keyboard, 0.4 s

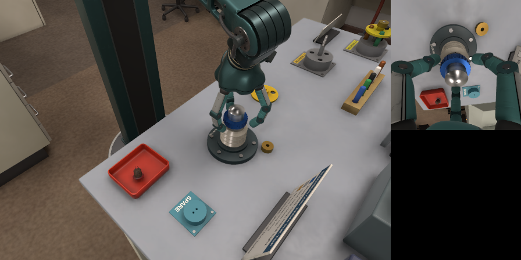R 81 419 413, 1 100 -7, 18 -7 -98, 64, tips 0 -40 153, 35 20 153, -35 20 153. Base. Camera 516, -2 74 67, 100 2 0

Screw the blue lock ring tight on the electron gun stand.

> d1 f1 q46
